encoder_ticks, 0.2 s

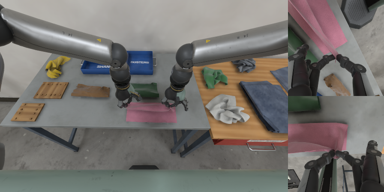R joints 107 29 -121 114 -64 5 -99, 464 -143 108, -1 0 -100, 0 -100 0, 0, tips 0 -11 143, 23 88 141, 0 5 144, -23 78 145. L joints 108 20 -122 109 -61 8 138, 474 90 107, 0 0 -100, -79 62 0, 0, tips 0 9 144, 23 -77 146, 0 -7 146, -23 -78 145. Torso joints 808. Base. Head 0 54. Camera 129 0 664, 58 0 -81, 0 -100 0
3270,2381,668,3345,1322,2108,927,0,0,-11,143,23,88,141,0,5,144,-23,78,145,3275,2280,663,3292,1357,2137,3620,0,0,9,144,23,-77,146,0,-7,146,-23,-78,145,808,0,0,2048,2048,2666

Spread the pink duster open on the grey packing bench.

3249,2382,659,3363,1334,2076,940,0,0,0,138,23,89,140,0,-11,136,-23,78,145,3260,2276,647,3312,1377,2107,3639,0,0,-2,139,23,-78,145,0,14,135,-23,-78,145,808,0,0,2048,2046,2666
